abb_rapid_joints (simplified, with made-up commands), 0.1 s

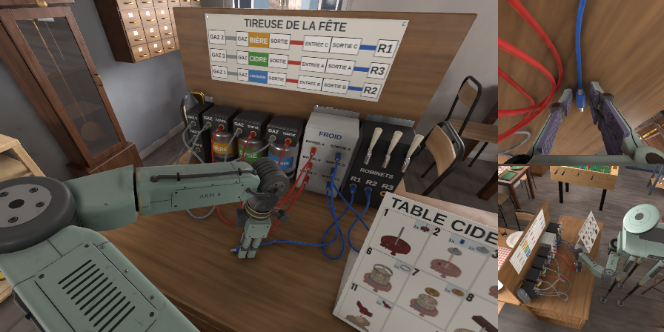R joints -87 106 93 133 -98 -88 -166, 530 163 22, -11 16 -98, -85 -52 1, 30. Torso joints 603. Base. Camera 235 33 564, 72 30 -63, 38 -92 0
MoveAbsJ [-86.6,106.2,93.3,132.6,-97.7,-88.0,-166.0], v10, fine, tool0;
g_MoveTo 30.0;
Set_torso [603.0];
Set_base [0.0,0.0,0.0];

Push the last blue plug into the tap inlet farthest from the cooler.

MoveAbsJ [-86.7,106.4,92.7,132.6,-98.2,-88.3,-165.9], v30, fine, tool0;
